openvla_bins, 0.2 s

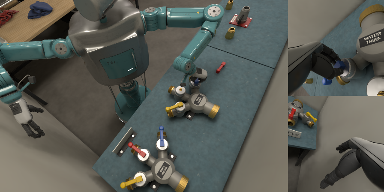R -452 115 663, 12 49 86, 33 80 -50, 96, tips 15 -12 123, 21 106 124, 4 106 125. L 310 -93 891, 11 25 96, -99 7 10, 16, tips 15 -31 124, 24 -62 125, 6 -62 125. Base. Camera 878, -12 -49 -86

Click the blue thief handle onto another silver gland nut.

128 128 128 128 128 128 255 128 128 128 128 128 128 128 128 128 128 126 125 129 131 132 1 128 128 128 128 128 128 128 128 128 128 128 128
